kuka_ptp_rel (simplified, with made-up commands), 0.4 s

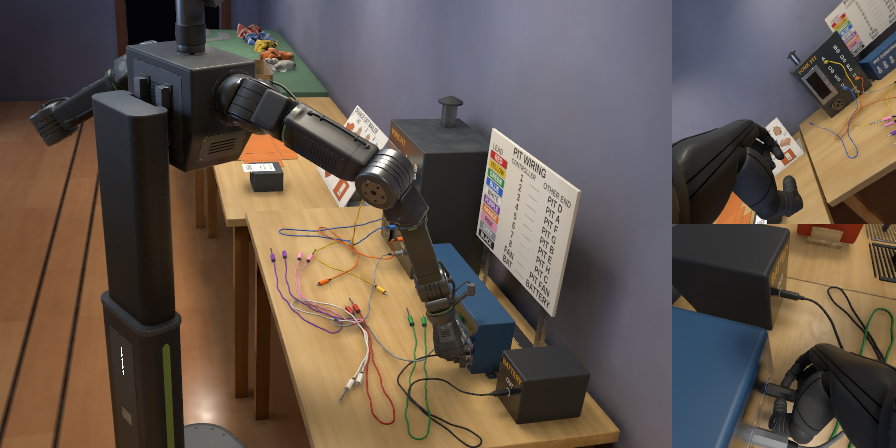R joints 55 66 -124 65 53 -22 -172, 368 -600 36, 61 6 -79, -55 -68 -48, 6, tips 13 25 91, 15 49 92, 5 38 52, -8 36 47, -19 35 43. L joints -50 34 59 132 95 -60 -39, 301 399 345, 31 -14 -94, -85 40 -34, 13, tips 14 -21 90, 14 -57 92, 5 -36 62, -8 -34 55, -18 -33 50. Torso joints 934. Base. Camera -831 -1378 994, 64 65 -42, 73 -68 5

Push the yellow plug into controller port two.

R: PTP_REL {A1 -0.02, A2 0.10, A3 0.05, A4 0.17, A5 -0.22, A6 -0.06, A7 0.16}
R: GRIP(11.2)
R: SET_thumb({thumb_x 1.2, thumb_y -0.5, thumb_z -0.1})
R: SET_index({index_x -0.5, index_y 6.3, index_z 0.0})
R: SET_middle({middle_x 0.0, middle_y -0.7, middle_z 6.7})
R: SET_ring({ring_x 0.1, ring_y -2.2, ring_z 6.5})
R: SET_little({little_x -0.1, little_y -2.1, little_z 4.6})
L: PTP_REL {A1 0.01, A2 0.04, A3 -0.03, A4 0.00, A5 -0.04, A6 0.02, A7 0.05}
L: GRIP(12.6)
